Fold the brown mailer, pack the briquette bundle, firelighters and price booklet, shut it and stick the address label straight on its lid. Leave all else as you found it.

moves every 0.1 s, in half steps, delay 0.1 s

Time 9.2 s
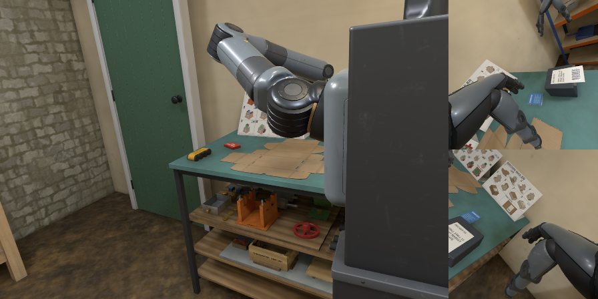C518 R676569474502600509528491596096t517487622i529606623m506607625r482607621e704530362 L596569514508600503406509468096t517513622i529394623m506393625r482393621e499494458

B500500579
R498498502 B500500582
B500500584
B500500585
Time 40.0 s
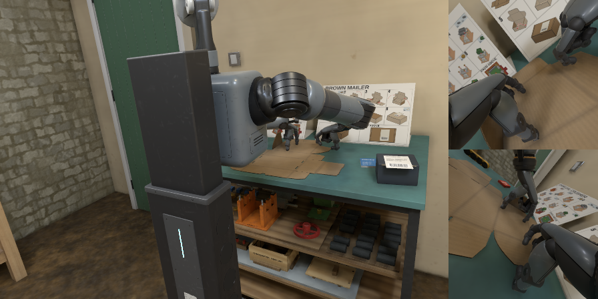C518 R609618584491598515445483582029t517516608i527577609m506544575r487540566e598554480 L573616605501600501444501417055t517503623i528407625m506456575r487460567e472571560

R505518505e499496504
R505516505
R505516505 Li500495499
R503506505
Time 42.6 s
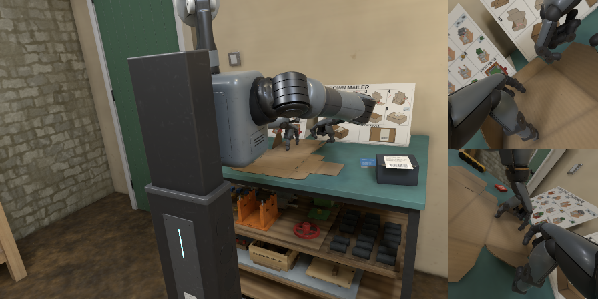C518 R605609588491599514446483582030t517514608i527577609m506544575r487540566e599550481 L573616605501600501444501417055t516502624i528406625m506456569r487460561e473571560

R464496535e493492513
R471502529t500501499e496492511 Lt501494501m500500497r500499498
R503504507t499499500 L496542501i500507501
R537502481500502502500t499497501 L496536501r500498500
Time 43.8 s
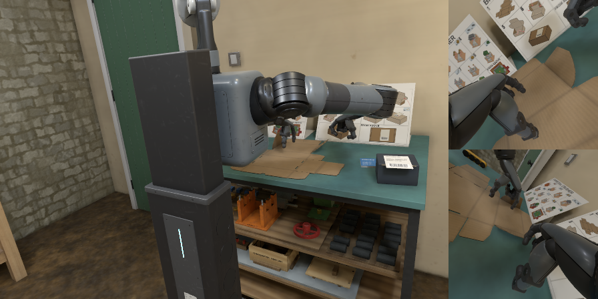C518 R625603567496600506451493587028t517516607i527577609m506544575r487540566e607544465 L565608591499600500444500417053t517501624i528406625m506456571r487459563e462576560

R547502453495504497500 L437498382e450536477
R516500483 L442502379e459536471
R500500500498500500500 L444508380e466534468
L448512380e472532467
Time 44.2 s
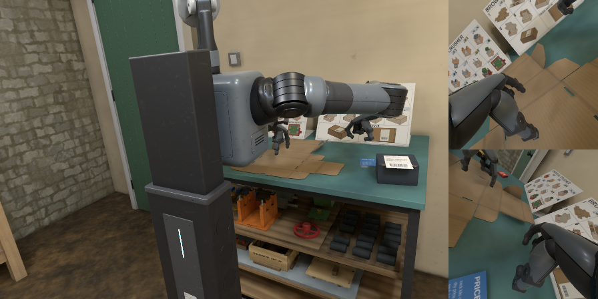C518 R636603557499600502454498589028t517516607i527577609m506544575r487540566e609542459 L552607565499600500444500417054t517501624i528405625m506456575r487460567e451583555

L454514390e480528469
L461518404e484524472
L476530442
L490538478
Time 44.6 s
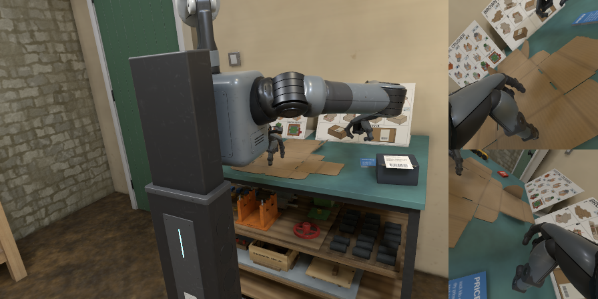C518 R636603557499600501454498589028t517516607i527577609m506544575r487540566e609542459 L542610542499600500444499417054t517501624i528405625m506456575r487460567e446589549

L498526498500500500500
L500510500
hold
hold
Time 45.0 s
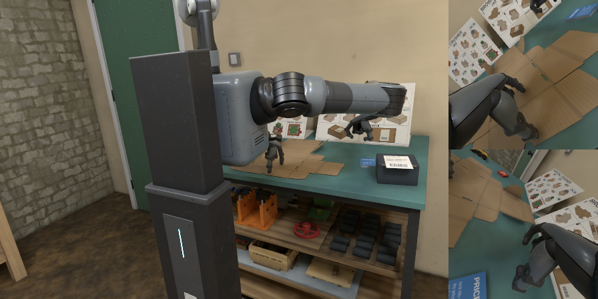C518 R636604557499600501454498589028t517516607i527577609m506544575r487540566e609542459 L540615539499600500444499417054t517501624i528405625m506456575r487460567e444590547

Rt501507502i499495502
Rt503518499
Rt503520499i499495502
Rt503520497i500506502
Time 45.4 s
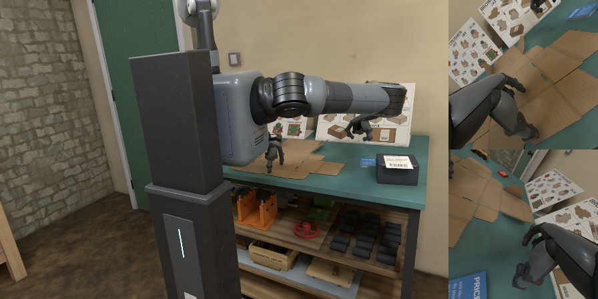C518 R636603557499600501454498589020t518522609i526574611m506544575r487540566e609542459 L540615539499600500444499417054t517501624i528405625m506456575r487460567e444590547

Rt504520495i501510502
Rt504519494i501510502
Rt504519492i501510501
Rt503518490i501510500
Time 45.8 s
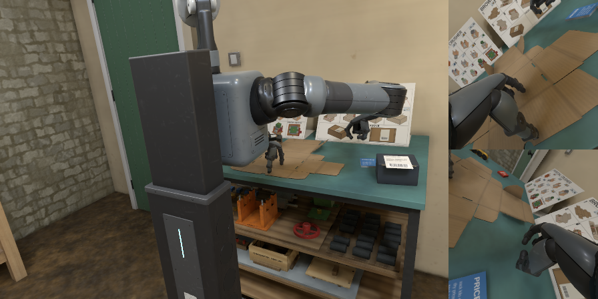C518 R636603557499600501454498589000t523548604i527581613m506544575r487540566e609542459 L540615539499600500444499417054t517501624i528405625m506456575r487460567e444590547

Rt503517489i501511500
Rt503516488i501511500
Rt504515487i501511499
Rt503512489i501511499
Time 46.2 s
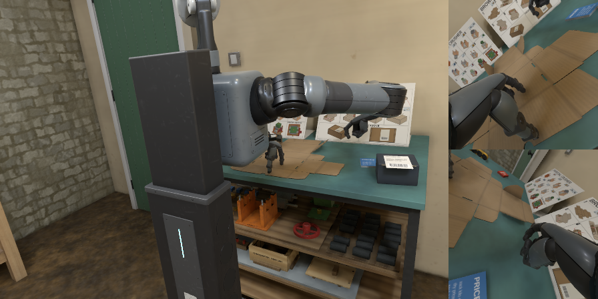C518 R636603557499600501454498589000t527569592i528594614m506544575r487540566e609542459 L540615539499600500444499417054t517501624i528405625m506456575r487460567e444590547

Rt502508493i501511498 L500502500
Rt501504498i501511497 L498512500498500500500
Rt500502501i501511497 L498524498
Rt500501502i501511496 L498528498
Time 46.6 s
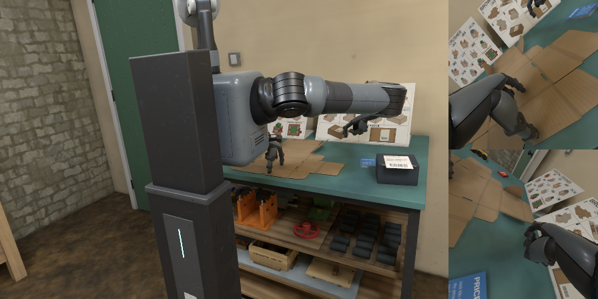C518 R636604557499600501454498589000t530581582i530608612m506544575r487540566e609542459 L540616539499600499444499417054t517501624i528406625m506456575r487460567e444591547

Rt500501502i501509497 L498534498
Rt500500502i501507497 L498538498
Rt500500502i501505498 L497540497
Ri501504499 L497540497
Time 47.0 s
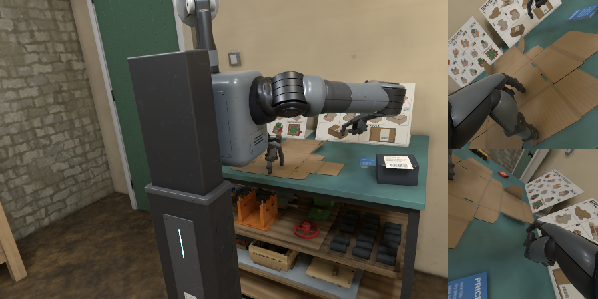C518 R635603557499600501454498589000t530582584i531621608m506544575r487540566e609542459 L541616539501600499444500417055t516502623i528406625m506456575r487460567e443591546

Ri500503499 Lt502500501i500500501
Ri500503500
Ri500503499
R502512502i500503499 Lt502500500
R497556503i500504499
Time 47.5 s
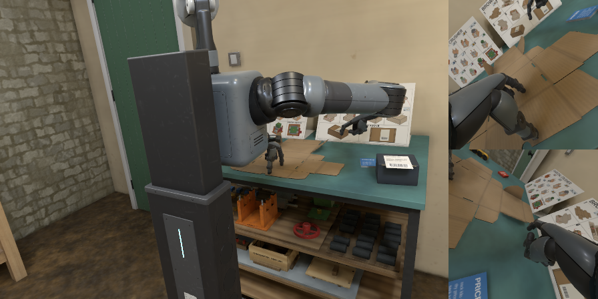C518 R635603557499600501454498589000t530582586i532627606m506544575r487540566e609542459 L540616539502600499444500417054t516502624i528406626m506456575r487460567e443591546

R493598505i500503499
R492598510i500503499e487536522 L498540498
R490570520i500504498 L498538498
R484540529 Lt503500500i500500499
